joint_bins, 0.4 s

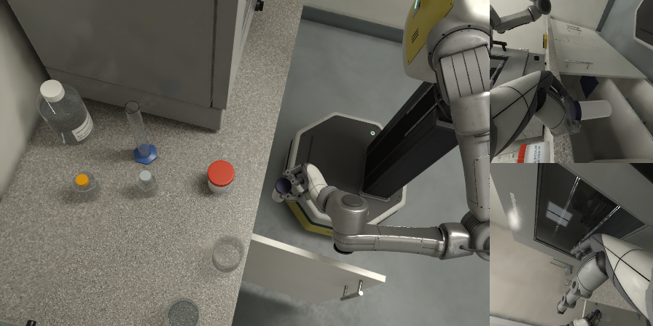R joints 23 20 -11 135 -115 57 -91, 416 38 728, -21 97 10, 97 22 -14, 104, tips 9 -10 133, 25 112 135, 7 113 135, -11 113 131. L joints -38 38 18 115 -84 53 56, 335 404 353, 67 8 -74, -16 99 -4, 27, tips 13 -20 134, 16 -77 136, 7 -48 68, -11 -47 60. Torso joints 785. Camera 459 842 1455, 0 -39 -92, -97 -22 10

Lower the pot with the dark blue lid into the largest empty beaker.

128 128 128 128 128 128 128 255 128 128 128 128 128 128 128 128 128 128 128 128 121 159 165 133 163 149 140 30 128 128 128 128 129 127 128 128 128 128 128 128 128
